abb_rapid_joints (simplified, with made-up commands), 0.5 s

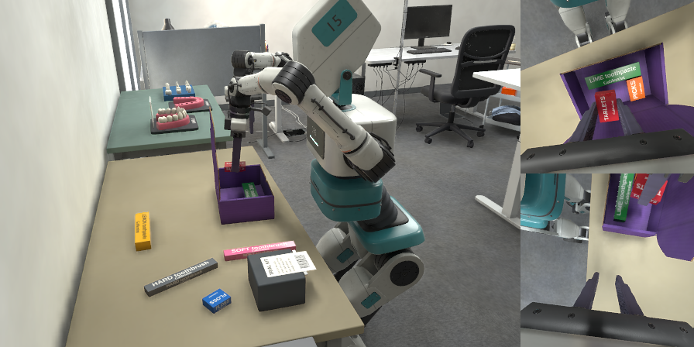R joints 144 60 -113 117 -56 101 -36, 339 -270 967, 0 0 -100, 100 2 0, 39. L joints 137 1 -113 91 132 -73 68, 398 -50 924, 13 0 -99, 12 99 1, 43. Torso joints 200. Base. Camera 500 1265 1482, -13 -90 -41, -99 15 -3
T_ROB_R: MoveAbsJ [144.3,59.8,-113.1,117.1,-56.0,100.6,-36.1], v10, fine, tool0;
T_ROB_R: g_MoveTo 38.9;
T_ROB_L: MoveAbsJ [137.0,0.9,-112.8,90.9,131.8,-72.5,67.8], v10, fine, tool0;
T_ROB_L: g_MoveTo 43.4;
Set_torso [199.5];
Set_base [0.0,0.0,0.0];

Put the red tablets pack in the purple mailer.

T_ROB_R: MoveAbsJ [144.3,60.0,-113.1,117.1,-56.0,100.6,-36.2], v10, fine, tool0;
T_ROB_L: MoveAbsJ [134.7,-6.2,-114.9,80.4,133.6,-73.6,71.7], v100, fine, tool0;
T_ROB_L: g_MoveTo 40.8;
